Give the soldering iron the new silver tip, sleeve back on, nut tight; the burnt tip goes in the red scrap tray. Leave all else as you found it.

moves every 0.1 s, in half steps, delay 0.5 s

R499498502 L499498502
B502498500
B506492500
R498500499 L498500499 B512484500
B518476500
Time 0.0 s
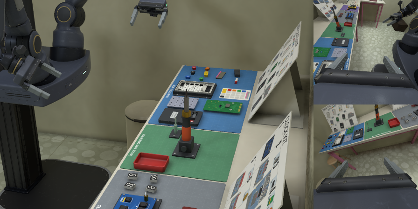C526 R411679673585553496479527406110e367575702 L490654763470554421406498534110e445583835

B523468500
B528461500
B533455500
B537450500
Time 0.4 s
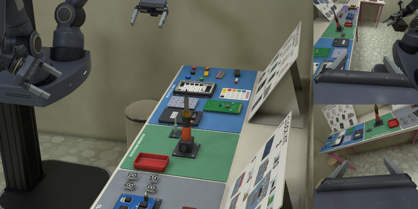C526 R412679671585553496479527406110e368575701 L491654762470553421406498534110e445583833

B540447500
B541444500
B542443500
B542443500
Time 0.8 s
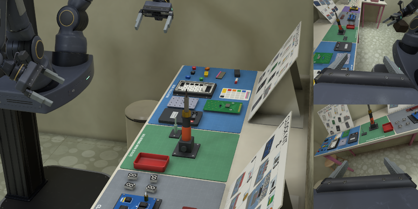C526 R418679652585553496479527406110e374575681 L497654742470554421406498534110e452583813

B541444500
B540446500
B538449500
B534454500
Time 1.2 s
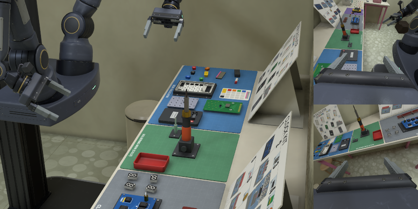C526 R427679624585553496479527406110e383575654 L507654715470554421406498534110e461583786

B529460500
B525466500
B519474500
B514482500
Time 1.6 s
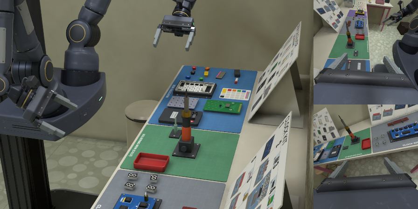C526 R435679600585553496479527406110e390575633 L515654691470554421406498534110e468583766

B507490500
hold
hold
hold
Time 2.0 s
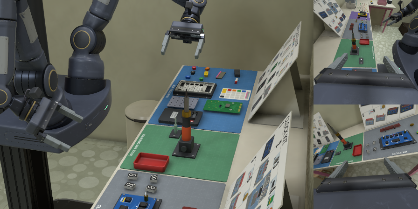C526 R441679581585553496479527406110e397575613 L521654672470554421406498534110e474583745

R500500500
hold
hold
hold
